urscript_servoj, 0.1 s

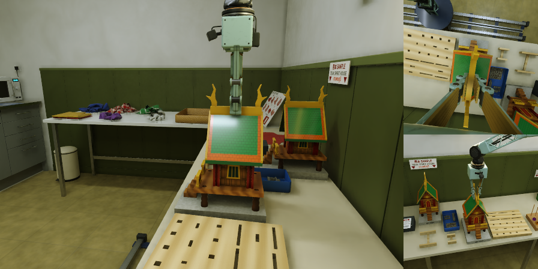R joints 48 31 93 0 56 43, 559 -584 329, 0 -1 -100, 100 -1 0, 15. Torso joints 147. Camera -219 -596 427, 96 14 -23, 15 -99 0
servoj([0.8339, 0.5331, 1.6282, -0.0029, 0.9720, 0.7499])
rq_move(233)
set_torso([0.147])

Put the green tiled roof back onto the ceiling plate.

servoj([0.8339, 0.5359, 1.6327, -0.0029, 0.9643, 0.7499])
rq_move(255)
